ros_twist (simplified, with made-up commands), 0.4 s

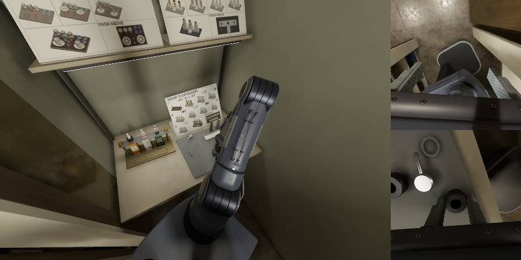R 209 -448 29, 0 1 -100, -78 63 1, 34. L 168 385 390, 0 0 -100, 82 -57 0, 110. Base. Head -45 48. Camera 26 -57 778, 47 -47 -75, -71 -70 0

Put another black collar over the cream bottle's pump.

right_twist: {linear: {x: 0.001, y: 0.001, z: 0.019}, angular: {x: 0.00, y: 0.00, z: 0.01}}
right_gripper: {position: 0.000}
left_twist: {linear: {x: 0.000, y: 0.000, z: 0.000}, angular: {x: 0.00, y: 0.00, z: 0.00}}
left_gripper: {position: 0.110}
cmd_vel: {linear: {x: 0.000, y: 0.000}, angular: {z: 0.000}}
head: {pan: 0.00, tilt: 0.00}
